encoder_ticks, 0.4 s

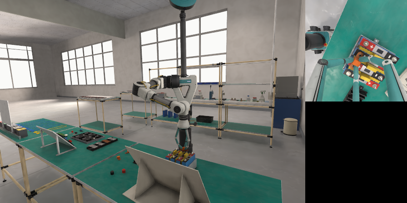R joints 86 29 -108 93 -95 70 -84, 482 -45 131, 0 1 -100, 86 -52 -1, 18, tips 0 -15 198, 14 8 199, -14 7 199. Torso joints 542. Base. Camera 1608 -115 622, -98 -12 -14, -12 99 -4
3025,2378,818,3103,970,2842,1095,18,0,-15,198,14,8,199,-14,7,199,542,0,0,2048

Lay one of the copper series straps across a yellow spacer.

3015,2375,815,3096,962,2834,1094,3,0,-14,198,10,6,197,-10,6,198,542,0,0,2048
